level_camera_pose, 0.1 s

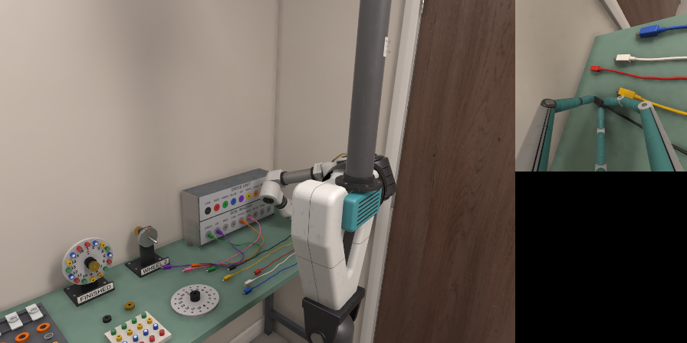R 247 702 1444, 64 67 37, -58 74 -35, 19, tips 0 -22 200, 11 6 199, -11 6 199. Base. Camera 716, 1 29 96, 100 -2 0
R562675611564567537442574465019t500500500i500500500m500500500 B500500500

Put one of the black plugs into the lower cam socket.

R562676611564567537443574465011t500499500i493500502m510498499
